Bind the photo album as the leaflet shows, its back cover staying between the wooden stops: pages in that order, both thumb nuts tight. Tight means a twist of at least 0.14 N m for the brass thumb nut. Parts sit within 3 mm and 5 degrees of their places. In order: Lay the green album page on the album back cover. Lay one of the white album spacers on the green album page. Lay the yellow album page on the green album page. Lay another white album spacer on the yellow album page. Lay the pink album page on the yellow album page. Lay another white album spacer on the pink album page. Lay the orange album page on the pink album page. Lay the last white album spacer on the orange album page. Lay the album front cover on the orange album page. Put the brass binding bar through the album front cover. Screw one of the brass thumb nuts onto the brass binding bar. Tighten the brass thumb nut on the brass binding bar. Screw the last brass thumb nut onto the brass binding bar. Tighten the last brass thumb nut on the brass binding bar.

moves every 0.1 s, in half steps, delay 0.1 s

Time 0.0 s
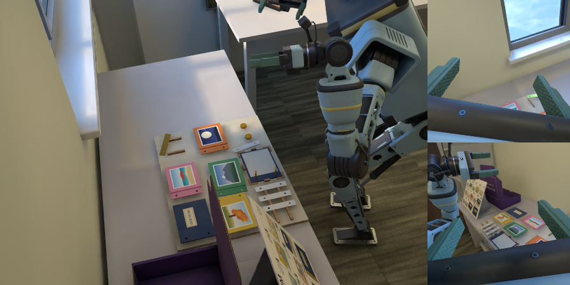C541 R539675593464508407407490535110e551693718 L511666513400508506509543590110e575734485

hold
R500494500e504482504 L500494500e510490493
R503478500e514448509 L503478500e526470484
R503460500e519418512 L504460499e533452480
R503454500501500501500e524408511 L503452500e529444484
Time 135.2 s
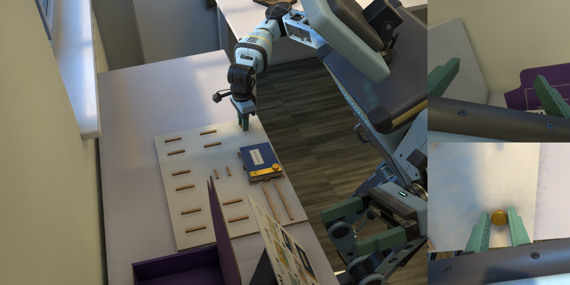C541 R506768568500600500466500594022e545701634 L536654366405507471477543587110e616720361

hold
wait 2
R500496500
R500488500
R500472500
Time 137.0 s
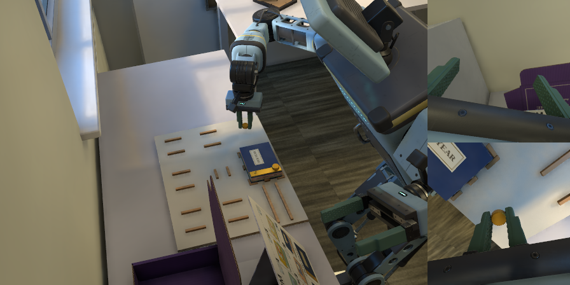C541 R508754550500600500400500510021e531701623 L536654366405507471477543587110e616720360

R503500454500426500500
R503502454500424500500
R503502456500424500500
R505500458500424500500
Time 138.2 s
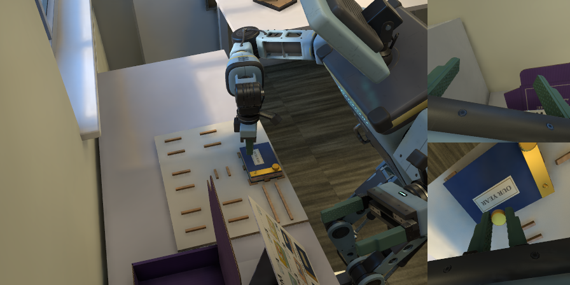C541 R510755521500600500502500400021e512704598 L536654366405507471477543587110e616720360

R503502456500424500500
R503500458498424500500e483492460
R505500458498424500500
R505500456500426500500
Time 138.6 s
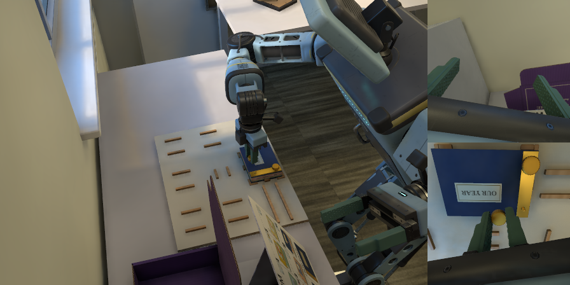C541 R511755512500600500556500417021e508704589 L536654366405507471477543587110e616720360

R503502456500426500500
R503500458500426500500
R503500460500430500500
R503500468500444500500
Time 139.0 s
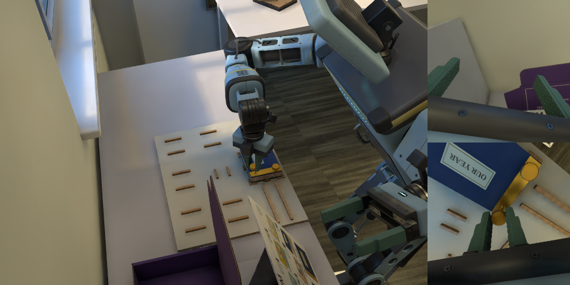C541 R511756503500600500591500458021e506703580 L536654366405507471477543587110e616720360

R502500476500458500500
R500500486500474500500
R500500494500488500500
hold
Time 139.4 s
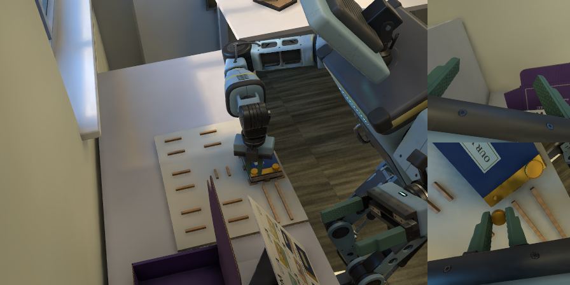C541 R512756499500600500598500478021e505703576 L536654366405507471477543587110e616720360

hold
R502502504
R502502508
R504504516
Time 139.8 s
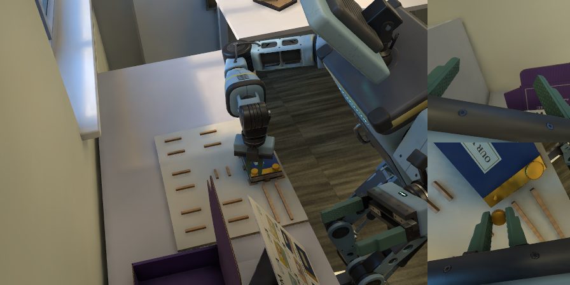C541 R512756500500600500598500478021e505703577 L536654366405507471477543587110e616720360

R504506520
R504510520
R504510518
R502510510
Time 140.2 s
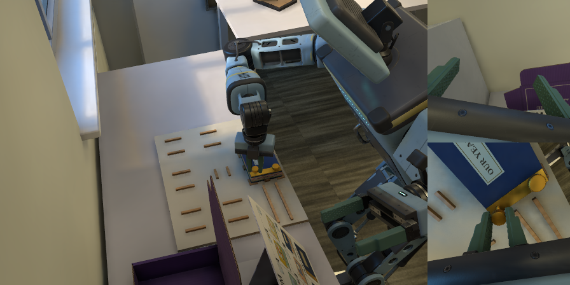C541 R513758504500600500598500478021e506704581 L536654366405507471477543587110e616720360

R502508504
R500506502
R500504502
hold
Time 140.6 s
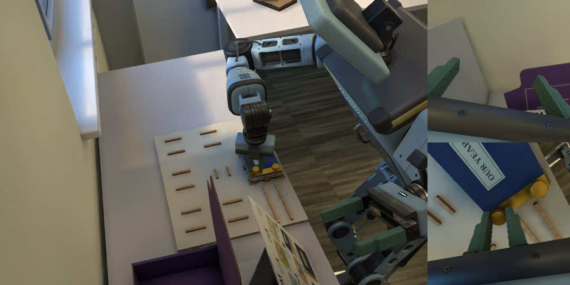C541 R513759505500600500598500478021e506705582 L536654366405507471477543587110e616720360

hold
R500502500500524500500
R500506500500550500500
R500504500500580500500e502506498
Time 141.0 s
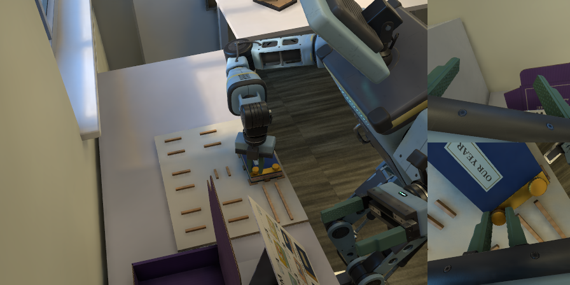C541 R513760505500600500592500461021e507706582 L536654366405507471477543587110e616720360

R500502500500602500500
R500502500500614500500
R500502500500616500500
R500502502502616500500
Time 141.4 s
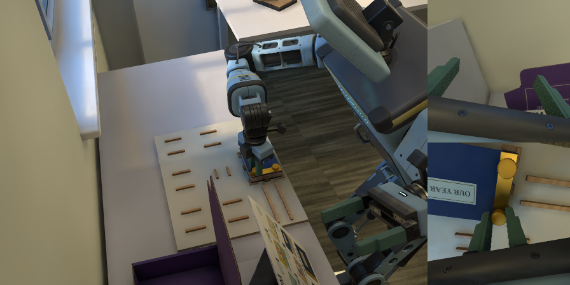C541 R513760505500600500536500407021e507708582 L536654366405507471477543587110e616720361

R500502502502616500500
R500502502502618502500e502510500
R500502502502616502500
R500502502500616500500
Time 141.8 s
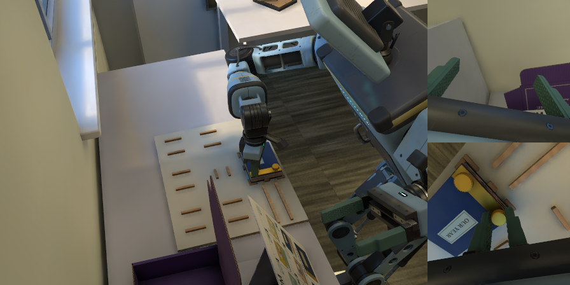C541 R513760505500600500453500412021e508711581 L536654366405507471477543587110e616720361

R500502504500616500500
R500502504502616500500
R500502504502618502500
R500500504502618502500
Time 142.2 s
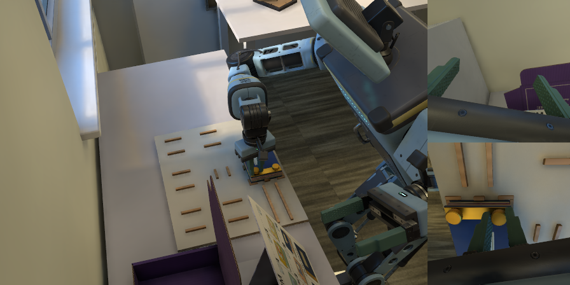C541 R513760505500600499402500479021e509715581 L536654366405507471477543587110e616720361

R502500504502616500500
R500500504502618500500e504514498
R500500504502616500500
R500500504502616500500
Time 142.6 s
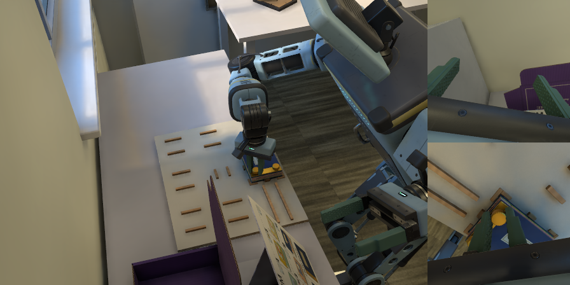C541 R513760505500600500421501561021e510719581 L536654366405507471477543587110e616720361

R502500504502616500500
R502500502502616502500
R502500502502618502500
R502500502502616500500
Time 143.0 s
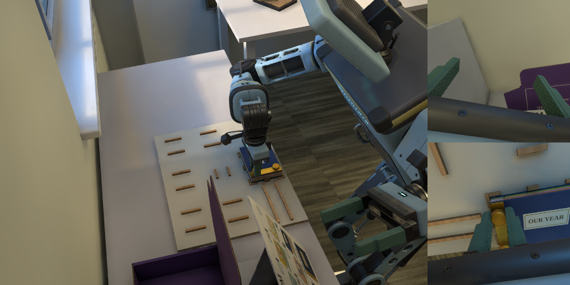C541 R513760505500600500495500600021e512724580 L536654366405507471477543587110e616720361

R502502502502616500500
R502500502502616500500
R502500502500612500500e508518494
R502500502500592500500e498498502
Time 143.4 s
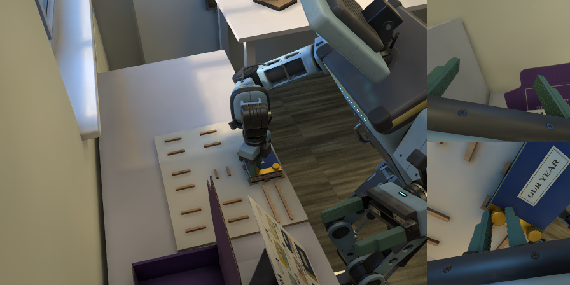C541 R513760505500600500572500570021e514729578 L536654366405507471477543587110e616720360

R502500500500562500510e488474508
R502500500500514500508e482456512
R500500500500464500500e478440514
R498500500500422500500e482446510
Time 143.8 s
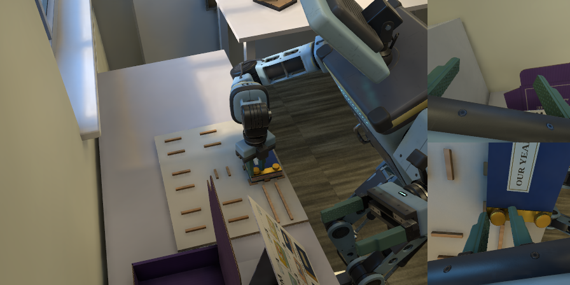C541 R513760505500600500581500559029e511721580 L536654366405507471477543587110e616720360

R498498500500394500500
R500500500500384498500
R500500500500382498500e494478504
R500500500500382498500
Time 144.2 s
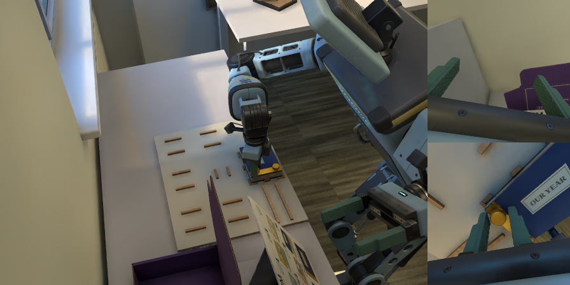C541 R513760505500600500512500599029e509714581 L536654366405507471477543587110e616720360

R500498500500382498500
R500500500498382498500
R498500500498382500500
R500500500500380500500
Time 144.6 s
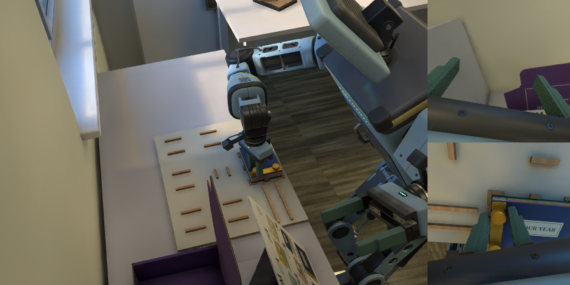C541 R513760505500600500431500573029e508711582 L536654366405507471477543587110e616720360

R500500500500380500500e494478500
R500500500500380498500
R500498500500382498500
R500498500500382498500
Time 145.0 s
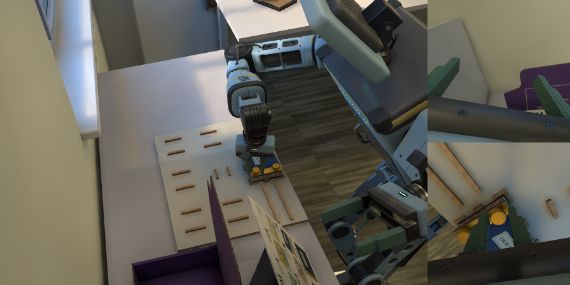C541 R513760505500600500400500493029e507707581 L536654366405507471477543587110e616720360

R500500500500382498500
R500500500500382498500
R500500500498382500500e498482502
R498500500498382500500
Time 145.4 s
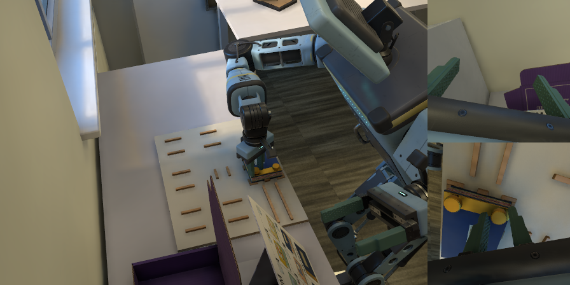C541 R513760505500600500442500419029e506704582 L536654366405507471477543587110e616720360

R498500500500382498500
R500500500500382498500
R500500500500380500500
R500500500500380500500
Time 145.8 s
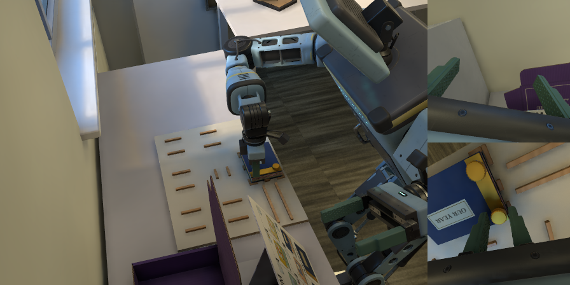C541 R513760505500600500525500403029e506702582 L536654366405507471477543587110e616720360

R500500500500382500500e498482498
R500500500500382498500
R500500500502386498500
R500500500500406500500
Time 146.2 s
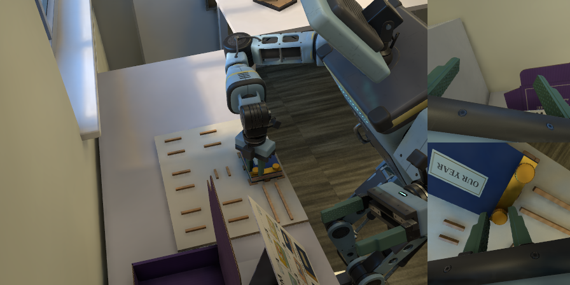C541 R513760505500600500590500457029e506699581 L536654366405507471477543587110e616720361

R500500500500434500500
R500500500500464500500
hold
hold
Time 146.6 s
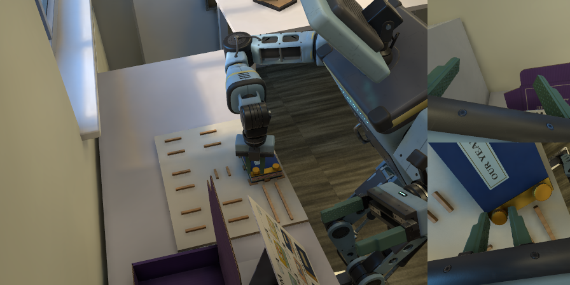C541 R513760505500600500599500487029e506699581 L536654366405507471477543587110e616720361

hold
R500500500500524500471
R502500500500552500500
R502500500500582500500
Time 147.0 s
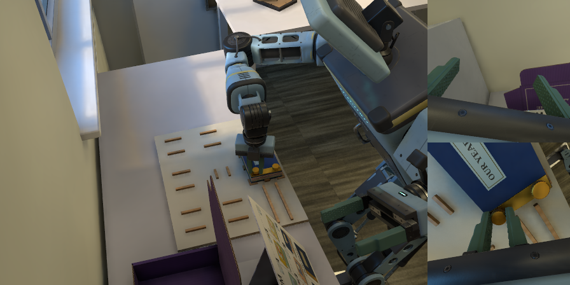C541 R513760505500600500595500469021e506700581 L536654366405507471477543587110e616720361

R502500500500604502500e500504500
R500500500500616502500
R500500500500618500500
R500498500500618500500
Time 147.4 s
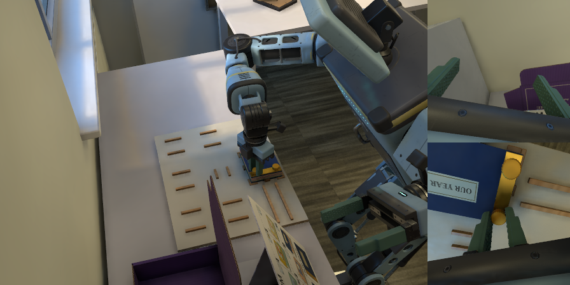C541 R513760505500600500543500410021e506701581 L536654366405507471477543587110e616720360

R500498500500620500500
R500500500500618500500e500504500
R502500500500618502500
R502498500500620502500
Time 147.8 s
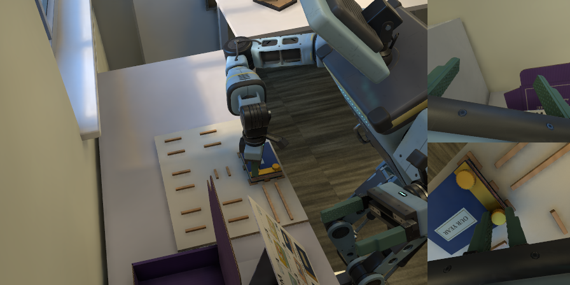C541 R513760505500600500458500409021e506703581 L536654366405507471477543587110e616720360

R502500502500620500500
R500500502500618500500
R500500502500618500500
R500500502502618502500
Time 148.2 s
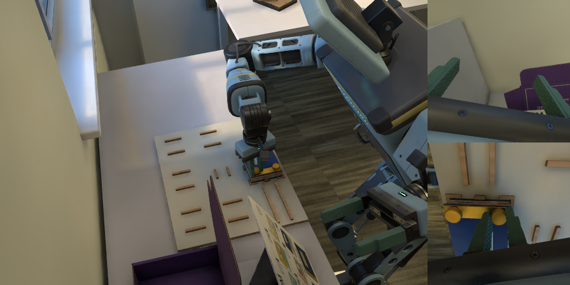C541 R513760505500600500403500474021e507707582 L536654366405507471477543587110e616720360

R500500502502620502500e502508498
R500500500500618500500
R502500500500618500500
R502498500500618502500
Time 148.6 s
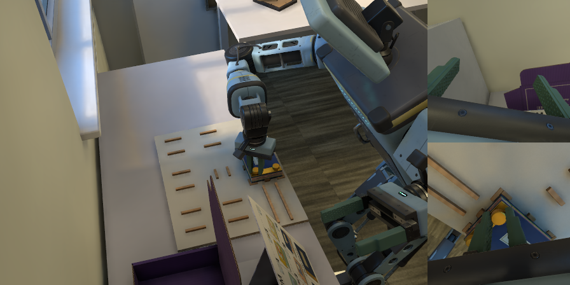C541 R513760505501600500419501558021e508710581 L536654366405507471477543587110e616720360

R502498502502618502500
R502500500502620500500e502512498
R500500500500620500500
R502500500500618500500
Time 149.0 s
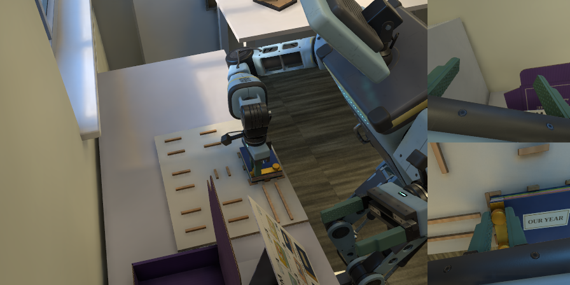C541 R513760505500600500493500600021e508713581 L536654366405507471477543587110e616720360

R502500500502618500500
R502500500502618500500
R502500500500616500500e504514498
R502498500500594500500
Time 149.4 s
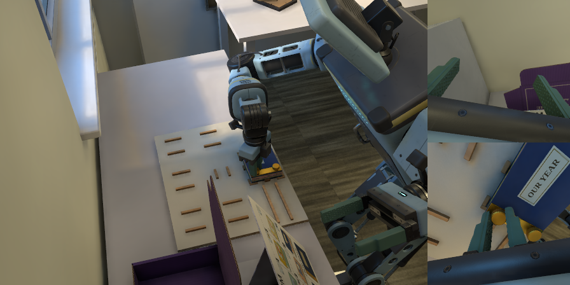C541 R513760505500600500572500570021e509717581 L536654366405507471477543587110e616720360

R502498500500562500510
R502500500500512500509
R500500500500462500500
R500500500500420500500
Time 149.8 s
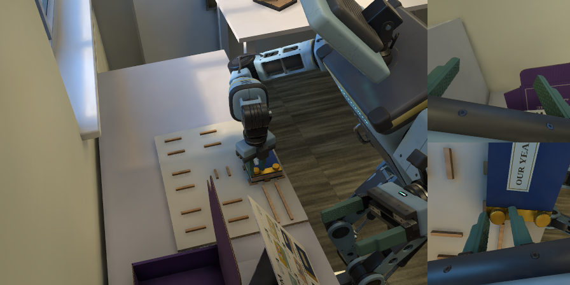C541 R513760505500600500580500560030e510718581 L536654366405507471477543587110e616720360

R500500500500396498500
R500500500500384498500
R498498500500382500500
R500500500500380500500e494476502
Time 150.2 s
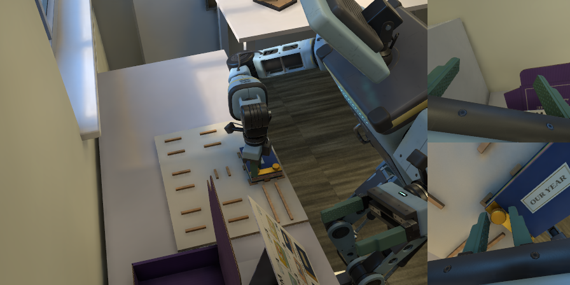C541 R513760505500600500512500599030e509715581 L536654366405507471477543587110e616720360

R500500500500380500500
R500500500500382498500
R500500500500382498500
R500500500498380498500
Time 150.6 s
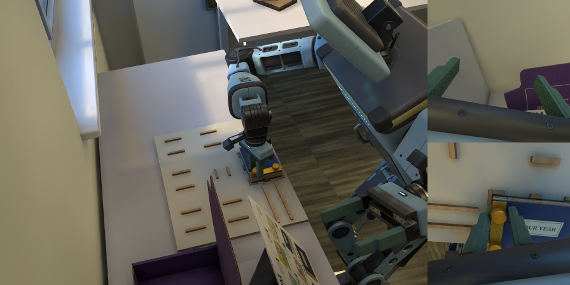C541 R513760505500600500431500572030e508710581 L536654366405507471477543587110e616720361

R500500500498380498500
R498498500500382500500e496482502
R498498500500382500500
R500500500500380500500
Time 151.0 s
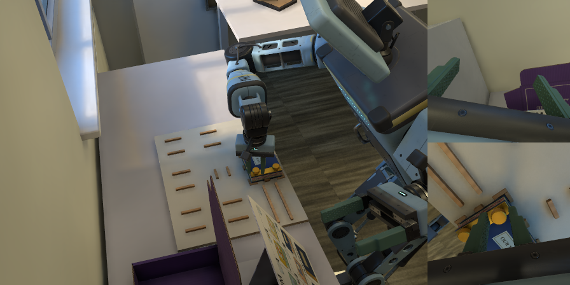C541 R513760505500600500400500492030e507707581 L536654366405507471477543587110e616720361

R500500500500382498500
R500500500500382498500e496482500
R500500500500382498500
R500500500500382500500
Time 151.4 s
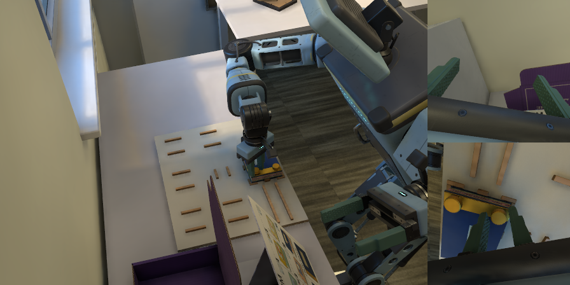C541 R513760505500600500442500419030e506704581 L536654366405507471477543587110e616720360

R500500500500380500500
R500500500500380498500
R500500500500382498500e498484500
R500500500500382498500
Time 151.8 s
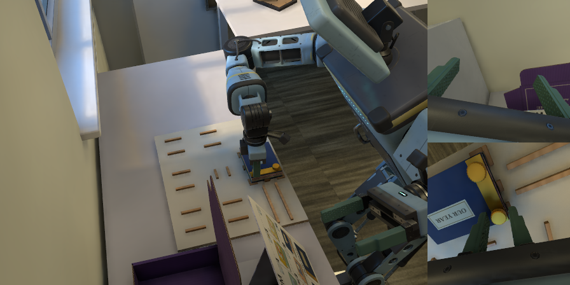C541 R513760505500600500526500403030e506702581 L536654366405507471477543587110e616720360

R500498500500382500500
R500500500500380500500
R500500500500386498500
R500500500500408498500
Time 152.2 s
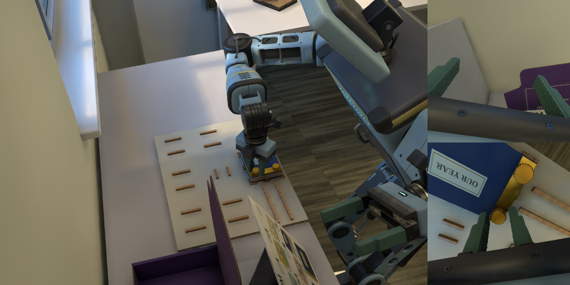C541 R513760505500600500590500457030e506700581 L536654366405507471477543587110e616720360

R498500500500434500500
R500500500500464500500
R500500500500488500500
hold
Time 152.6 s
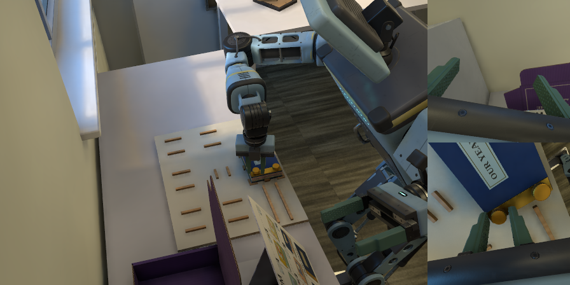C541 R513760505500600500599500488030e506699581 L536654366405507471477543587110e616720360

hold
R500500500500524500471e500496500
R500500500500552500500
R500500500500582502500
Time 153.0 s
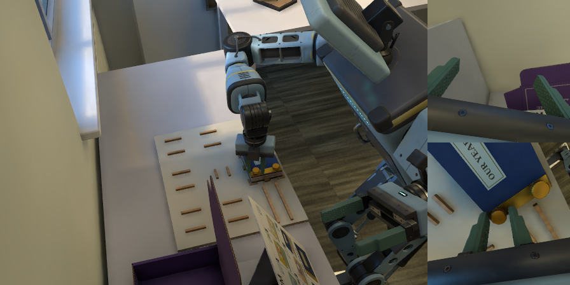C541 R513760505500600500595500470021e506699581 L536654366405507471477543587110e616720361

R500502500500604502500
R500502500500616500500e500508500
R500502500500620500500
R500502500500618500500
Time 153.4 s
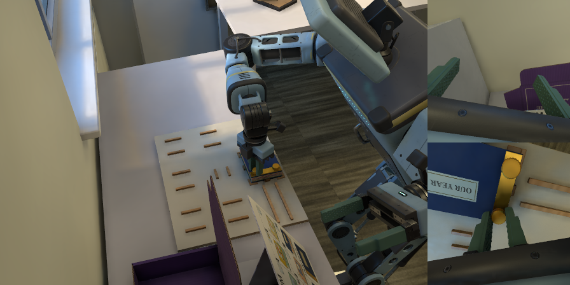C541 R513760505500600500543500410021e506701581 L536654366405507471477543587110e616720360

R500502500500618500500
R500502500500618500500
R500502500500620502500e502508500
R500502500500620502500
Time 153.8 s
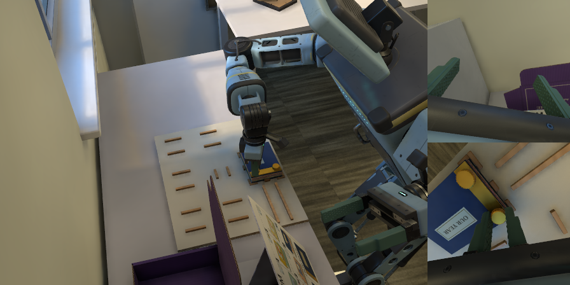C541 R513760505500600500458500409021e506704581 L536654366405507471477543587110e616720360

R500502500500618500500
R500502500500618500500
R500502500500618502500
R500502500500618502500e502510500
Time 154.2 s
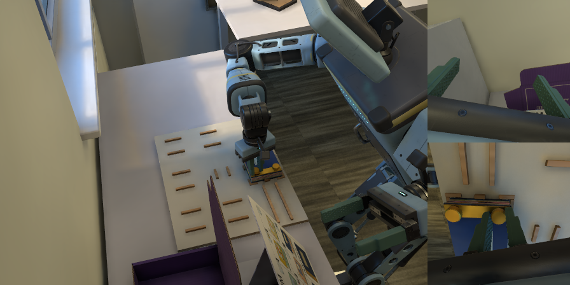C541 R513760505500600500403500474021e507707581 L536654366405507471477543587110e616720361

R500502500500618502500
R500500500500620500500
R500500500500620500500
R500500500500618502500
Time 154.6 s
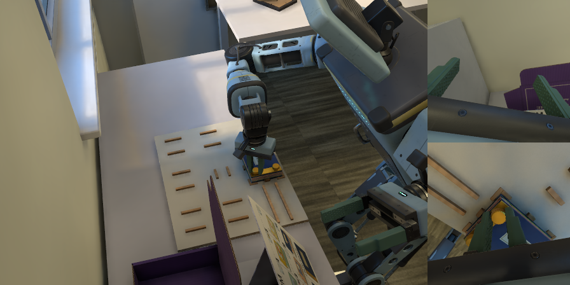C541 R513760505501600500419501558021e508710581 L536654366405507471477543587110e616720361

R500500500500618502500e502512498
R500500500500620500500
R502500500500620500500
R502500500502618500500
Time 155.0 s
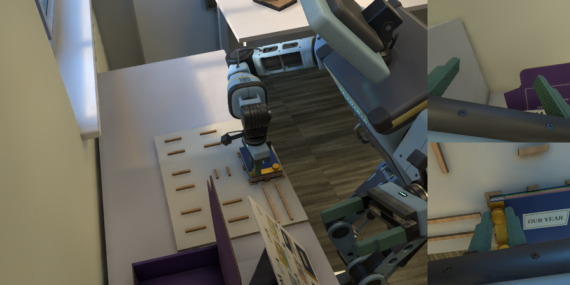C541 R513760505500600499493501600021e508713581 L536654366405507471477543587110e616720360

R500500500502618500500
R500500500502618502500e504514498
R500500500500616502500
R502500500500594500500
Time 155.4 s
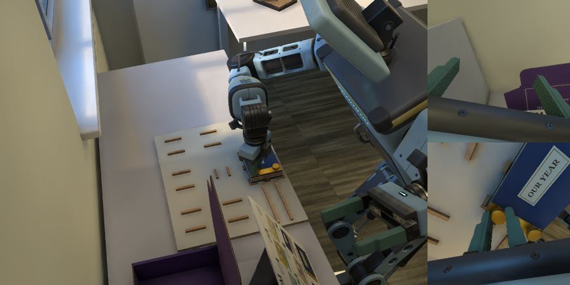C541 R513760505500600500571500570021e509717581 L536654366405507471477543587110e616720360

R502500500500562500510
R502500500500512500509
R500500500500464500500
R498500502500422498500
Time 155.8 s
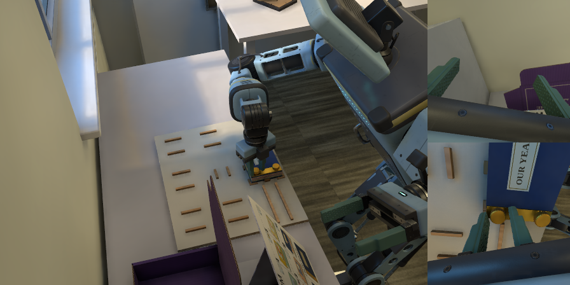C541 R513760505500600500580500560029e510718581 L536654366405507471477543587110e616720361

R498500500500396498500e492478504
R500500500500384500500
R500500500500380500500
R500500500500382498500
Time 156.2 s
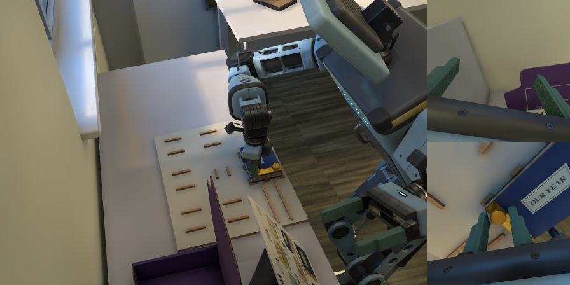C541 R513760505500600500511500599029e508714581 L536654366405507471477543587110e616720360

R500500500500382498500
R500500500498380498500e496478502
R500500500498380500500
R500500500500382500500
